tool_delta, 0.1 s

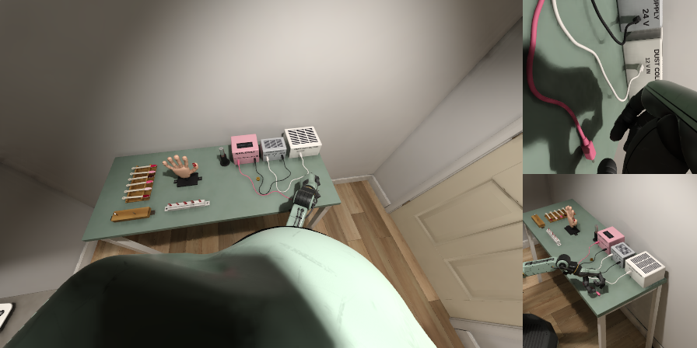R 286 800 446, 69 71 14, -20 0 98, 14, tips 22 33 128, 23 80 130, 8 53 89, -13 48 80. Base. Head 25 56. Camera 834, 0 83 56, 100 0 0

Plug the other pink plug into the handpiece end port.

R502499502500500500501t500500500i500500500m500500501r500500500
